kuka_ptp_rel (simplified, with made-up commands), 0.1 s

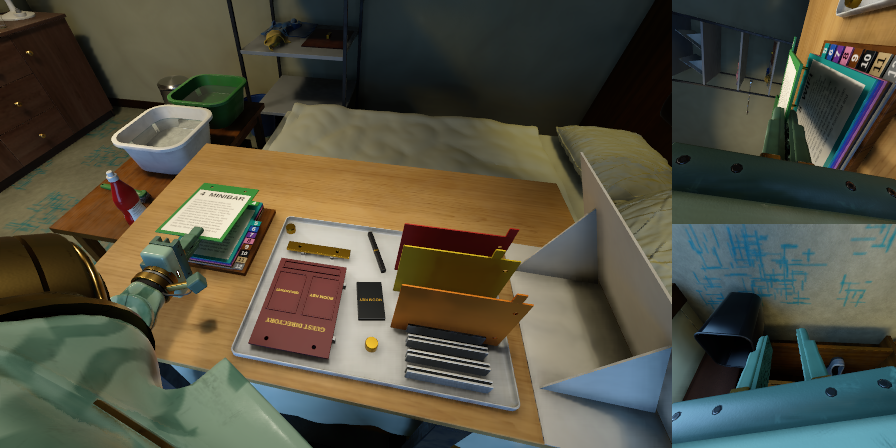R joints -21 18 -15 47 129 28 -72, 23 -443 456, 10 -41 -91, 79 59 -18, 30. L joints -26 -5 49 117 93 -22 29, 287 547 882, 88 47 -12, -11 -6 -99, 2. Torso joints 323. Base. Head 39 46. Camera 134 51 1360, 54 44 -72, 63 -78 0

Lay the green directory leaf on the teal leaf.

L: PTP_REL {A1 0.18, A2 -0.08, A3 -0.01, A4 -0.42, A5 0.90, A6 -0.06, A7 -1.10}
L: GRIP(0.1)
